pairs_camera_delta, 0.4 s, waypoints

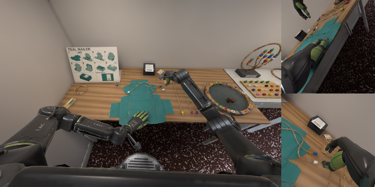R 198 -93 733, -1 47 88, -4 -88 47, 38, tips 15 21 124, 24 73 126, 6 73 125, -9 41 66, -21 39 59. L -7 232 656, 14 49 86, -59 74 -32, 31, tips 56 -104 75, 26 -143 97, 3 -155 100, -18 -146 96, -40 -123 85. Base. Head 2 50. Camera 1417, 0 -64 -77

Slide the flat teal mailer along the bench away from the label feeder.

R: position x=+0 y=+0 z=+0 grip=+1 thumb thumb_x=+0 thumb_y=+0 thumb_z=+0 index index_x=+0 index_y=+0 index_z=-1 middle middle_x=+0 middle_y=+0 middle_z=+0 ring ring_x=+0 ring_y=+0 ring_z=+0 little little_x=+0 little_y=+0 little_z=+0 | L: position x=-2 y=+16 z=-8 rotation rx=-0.5 ry=+0.4 rz=+1.3 grip=-4 thumb thumb_x=+0 thumb_y=-1 thumb_z=+0 index index_x=+0 index_y=+1 index_z=+1 middle middle_x=+2 middle_y=+6 middle_z=+7 ring ring_x=+0 ring_y=+1 ring_z=+1 little little_x=+0 little_y=+0 little_z=+0 | base forward=+0 left=+0 turn_left=+0.0
